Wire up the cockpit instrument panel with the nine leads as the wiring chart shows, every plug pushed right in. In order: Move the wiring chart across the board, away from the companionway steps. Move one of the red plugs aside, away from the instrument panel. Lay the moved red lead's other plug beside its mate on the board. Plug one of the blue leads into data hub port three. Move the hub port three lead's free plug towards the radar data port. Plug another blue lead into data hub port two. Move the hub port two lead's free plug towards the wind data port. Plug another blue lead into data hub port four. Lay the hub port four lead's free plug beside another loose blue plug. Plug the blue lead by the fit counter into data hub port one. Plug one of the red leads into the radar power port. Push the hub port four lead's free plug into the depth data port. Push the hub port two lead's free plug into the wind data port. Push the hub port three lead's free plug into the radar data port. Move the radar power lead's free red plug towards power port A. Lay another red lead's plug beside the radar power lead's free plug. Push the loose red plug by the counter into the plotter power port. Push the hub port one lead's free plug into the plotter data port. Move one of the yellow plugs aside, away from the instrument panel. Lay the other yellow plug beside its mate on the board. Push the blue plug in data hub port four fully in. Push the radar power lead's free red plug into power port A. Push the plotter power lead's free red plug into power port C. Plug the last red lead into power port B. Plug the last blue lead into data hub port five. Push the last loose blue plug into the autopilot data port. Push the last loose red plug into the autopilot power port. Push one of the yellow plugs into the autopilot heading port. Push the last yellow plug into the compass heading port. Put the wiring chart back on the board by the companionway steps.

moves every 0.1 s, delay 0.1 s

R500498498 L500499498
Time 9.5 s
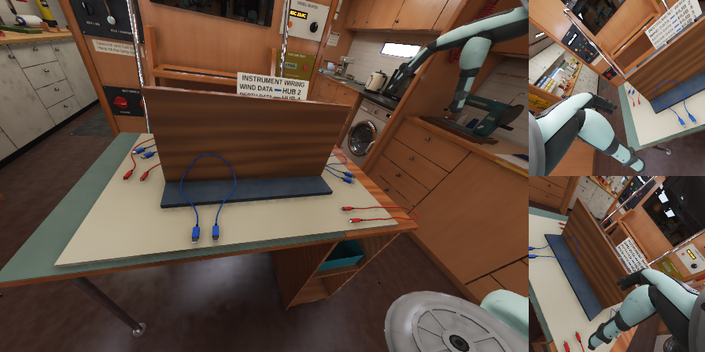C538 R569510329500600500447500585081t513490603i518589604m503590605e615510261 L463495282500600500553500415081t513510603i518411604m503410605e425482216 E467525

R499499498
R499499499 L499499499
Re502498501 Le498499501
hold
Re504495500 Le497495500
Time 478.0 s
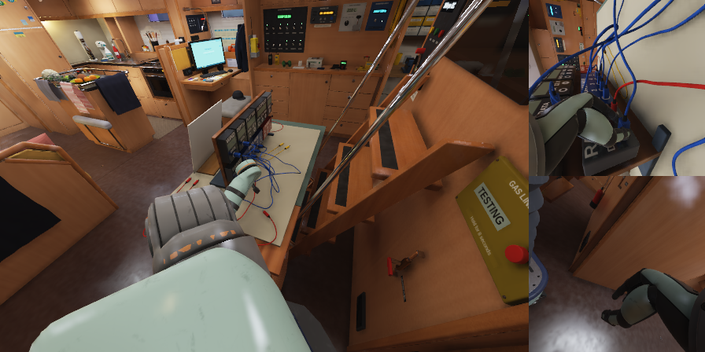C543 R565719168499600500579500561013t513522605i513557605m506537562e516613132 L466638398438575524464500407002t515470604i514449605m505462553e448622305 E562542

hold
L495501501t502464478
L496500501
L496500501
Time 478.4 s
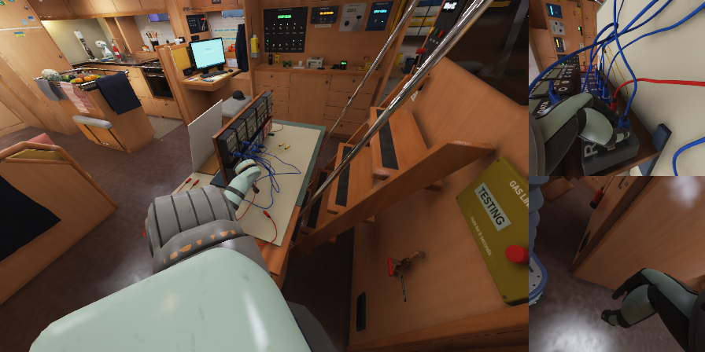C543 R565719168500600500579500561013t513522605i513557605m506537562e516613132 L466638398439575524464500407002t515470604i514449605m505462553e448622305 E562542

hold
hold
L497499501500500500500t502471485i505528485
L499497501500501500500t500489497i501510497
L501493500t500501500i500499500
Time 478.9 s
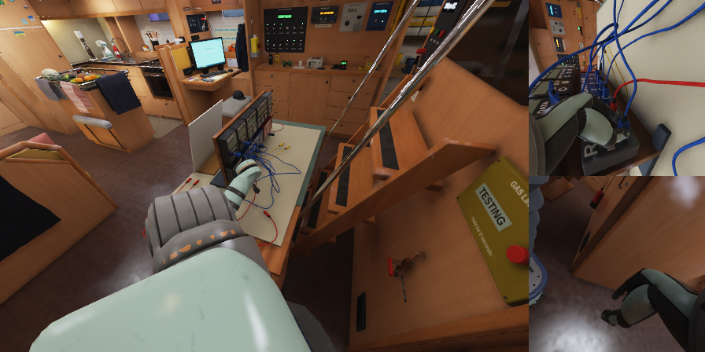C543 R565719168500600500579500561013t513522605i513557605m506537562e516613131 L466638398439575524464500407002t514471604i514449605m505462553e449622305 E562542

L504489497t500501500
L508484492t500501500i500498500
L512482486t500501500i500499500
L512485476t499506500i500495500m500500502e507506489
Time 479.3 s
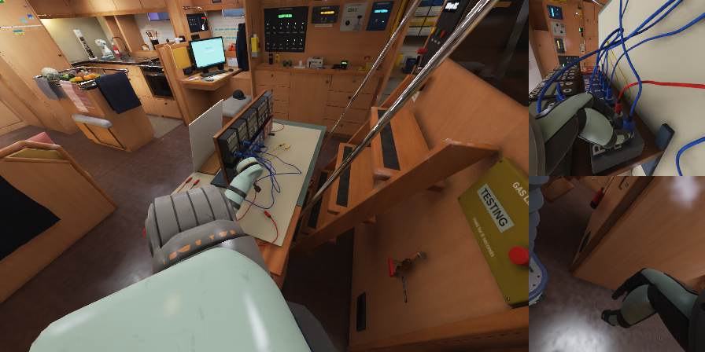C543 R566719167500600500579500561013t513522605i513557605m506537562e517613131 L469634396439575524463500407005t515473605i514447605m505462553e451623305 E562542

L512488468t499504500i500498500m500501506e506507481
L514486467t498505500i499497500m500502506e512508481
L518482469t499502500i499499500m500501506e513506488
L524477472500499501500m500500502e516504498
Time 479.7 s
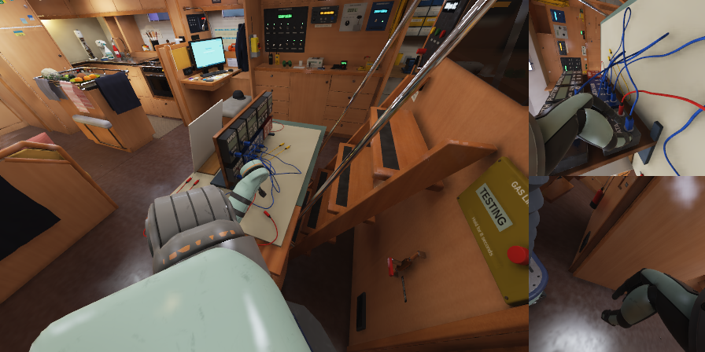C543 R565719168500600500579500561013t513522605i513557605m506537562e517613131 L474628384439575525463501407011t514477605i513444605m506463558e455626298 E562542

L528474476m500500502e519503507
L524478482m500500502e521502508
L516484488499499501500e517502507
R500499500 L509491494e510500505
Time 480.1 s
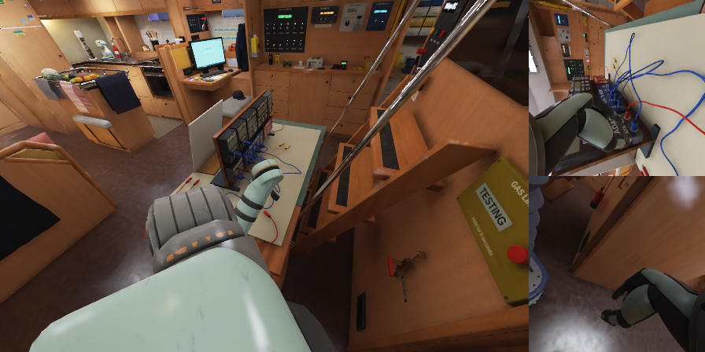C543 R565719168500600500579500561013t513522605i513557605m506537562e517613131 L484618373438575525464501407012t513478605i513443605m506464561e462627299 E562542

Lm500499501
L500499500
hold
L501500499500501500500t500498500i500501500
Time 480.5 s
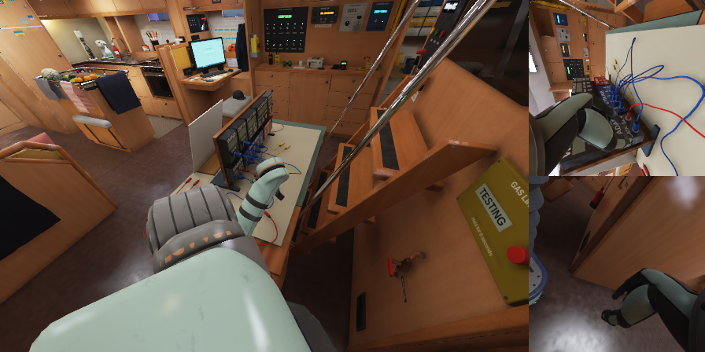C543 R565719168500600500579500561013t513522605i513557605m506537562e517613132 L486616372438575524464500407013t513478605i513443605m506464562e464627300 E562542

L503506495500505500500t500499500
L506513490500510500500
L511523483501518500500i500501500
L514533477500525500500
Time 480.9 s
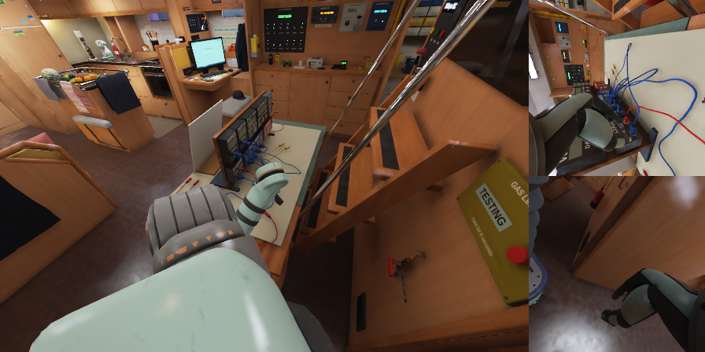C543 R565719168500600500579500561013t513522605i513557605m506537562e517613131 L488620369440574529457500410011t513477605i513444605m506463562e458627297 E562542

L515538475499526500500
L514540476499524499500e446473495
L510538483499518499500
L505532491499510499500
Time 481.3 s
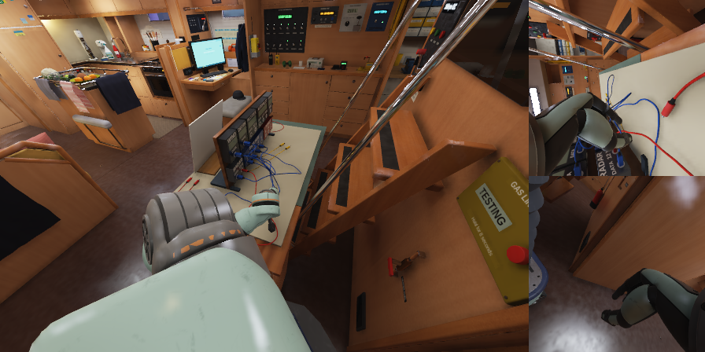C543 R565719168500600500579500561013t513522605i513557605m506537562e517613132 L494633361451574547431500428011t513477605i513444605m506463562e435618292 E562542

L503523497499505499500
L501514499
L500507500
L501501500500500500500
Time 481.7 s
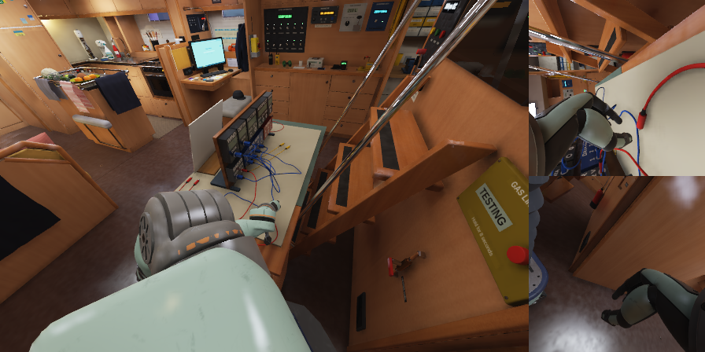C543 R565719168500600500579500561013t513522605i513557605m506537562e517613131 L496646357459574553421500438011t513477605i513444605m506463562e429614291 E562542

hold
L500499501
L500499501
hold
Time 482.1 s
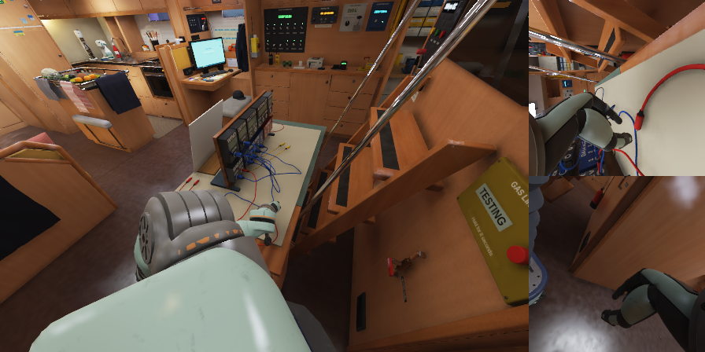C543 R565719168500600500579500561013t513522605i513557605m506537562e517613132 L496647357459574553421500438011t513477605i513444605m506463562e429615291 E562542

hold
L501505500
L502510500
L503513500
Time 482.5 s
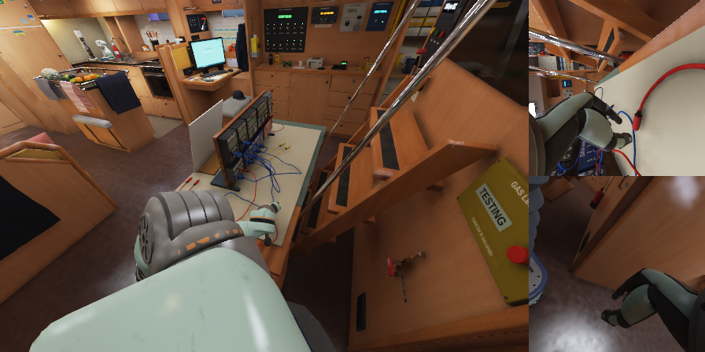C543 R565719168500600500579500561013t513522605i513557605m506537562e517613132 L496648358459574553421500438011t513477605i513444605m506463562e429615291 E562542

L503515500
L502512500
L501508500
hold
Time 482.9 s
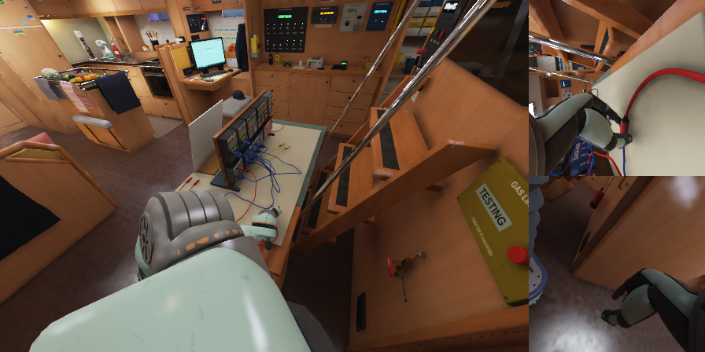C543 R565719168500600500579500561013t513522605i513557605m506537562e517613132 L497655357458574553421500438011t513477605i513444605m506463562e430615291 E562542

L500501500
Lt500497500i500504500
Lt501495500i501506500
Lt501494500
Lt501494500i501508500
